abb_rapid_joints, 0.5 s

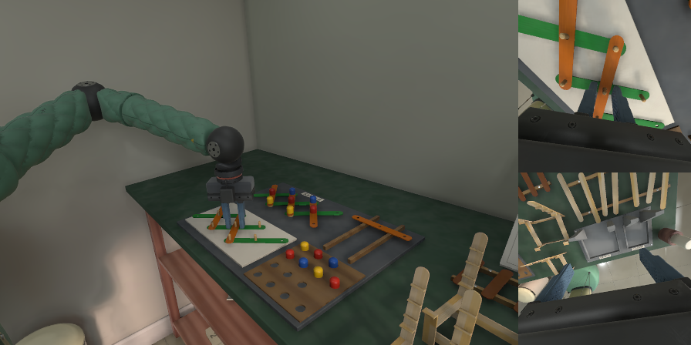R joints -19 123 23 104 120 -83 25, 679 -511 255, 0 0 -100, 0 -100 0, 110. L joints 112 53 -114 125 -83 77 -64, 626 214 30, 0 0 -100, 74 -67 0, 25. Torso joints 460. Base. Camera 309 -445 422, 49 80 -34, 83 -55 -9
T_ROB_R: MoveAbsJ [-19.1,123.1,23.0,104.2,120.3,-82.8,24.5], vmax, fine, tool0;
T_ROB_R: g_MoveTo 110.0;
T_ROB_L: MoveAbsJ [111.8,53.1,-114.2,124.7,-83.3,77.3,-64.0], vmax, fine, tool0;
T_ROB_L: g_MoveTo 25.4;
Set_torso [460.2];
Set_base [0.0,0.0,0.0];

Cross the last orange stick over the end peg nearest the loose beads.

T_ROB_R: MoveAbsJ [-19.2,123.2,23.0,104.1,120.3,-82.8,24.5], vmax, fine, tool0;
T_ROB_L: MoveAbsJ [113.8,51.6,-113.2,123.1,-80.2,78.7,-61.9], vmax, fine, tool0;
